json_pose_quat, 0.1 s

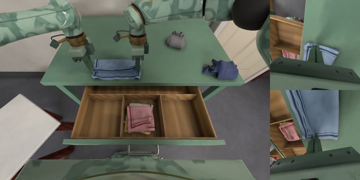R 556 -13 810, -19 -2 -98, 98 0 -19, 2. L 546 208 813, -18 -7 -98, 98 0 -18, 2. Base. Head 0 60. Camera 212 0 1186, 50 0 -87, 0 -100 0
{"right": {"position": [0.556, -0.013, 0.810], "rotation": [0.058, -0.703, -0.704, 0.076], "gripper": 0.002}, "left": {"position": [0.546, 0.208, 0.813], "rotation": [0.038, -0.703, -0.705, 0.089], "gripper": 0.002}, "base": [0.000, 0.000, 0.000], "head": [0.001, 1.047]}

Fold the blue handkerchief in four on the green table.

{"right": {"position": [0.555, -0.013, 0.810], "rotation": [0.054, -0.704, -0.705, 0.071], "gripper": 0.000}, "left": {"rotation": [0.033, -0.703, -0.705, 0.085], "gripper": 0.000}}
